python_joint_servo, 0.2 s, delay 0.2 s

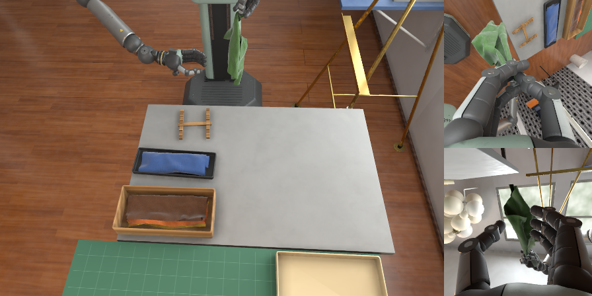R joints 80 63 -111 116 11 27 -21, 497 -41 916, 17 98 -9, -99 17 1, 40, tips 0 -30 145, 23 28 146, 0 28 147, -23 28 147. L joints 145 44 -105 105 -70 39 -44, 512 126 1181, 28 -40 -87, 81 -39 44, 0, tips 0 3 143, 23 8 143, 0 -9 150, -23 7 143. Torso joints 605. Base. Camera 1513 134 1870, -54 -6 -84, -5 100 -4
right.servo_j([1.405, 1.092, -1.936, 2.023, 0.189, 0.464, -0.363])
right.gripper.move(0.040)
right.move_thumb(0.000, -0.030, 0.145)
right.move_index(0.023, 0.028, 0.146)
right.move_middle(0.000, 0.028, 0.147)
right.move_ring(-0.023, 0.028, 0.147)
left.servo_j([2.538, 0.763, -1.825, 1.828, -1.221, 0.683, -0.774])
left.gripper.move(0.000)
left.move_thumb(0.000, 0.003, 0.143)
left.move_index(0.023, 0.008, 0.143)
left.move_middle(0.000, -0.009, 0.150)
left.move_ring(-0.023, 0.007, 0.143)
torso.move(0.605)
base.move(0.000, 0.000, 0.000)

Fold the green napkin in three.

right.gripper.move(0.041)
left.move_thumb(0.000, -0.008, 0.137)
left.move_middle(0.000, 0.008, 0.142)
